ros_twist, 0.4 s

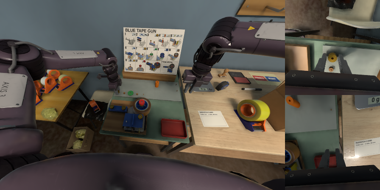R 484 -206 1042, 0 0 -100, 0 -100 0, 16. L 562 237 889, 0 0 -100, 100 0 0, 33. Base. Head 6 53. Camera 131 7 1438, 60 6 -80, 10 -100 0

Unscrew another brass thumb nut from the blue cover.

right_twist: {linear: {x: 0.000, y: 0.000, z: 0.000}, angular: {x: 0.00, y: 0.00, z: 0.00}}
right_gripper: {position: 0.016}
left_twist: {linear: {x: 0.000, y: -0.001, z: 0.030}, angular: {x: 0.00, y: 0.00, z: 0.00}}
left_gripper: {position: 0.033}
cmd_vel: {linear: {x: 0.000, y: 0.000}, angular: {z: 0.000}}
head: {pan: 0.00, tilt: 0.00}
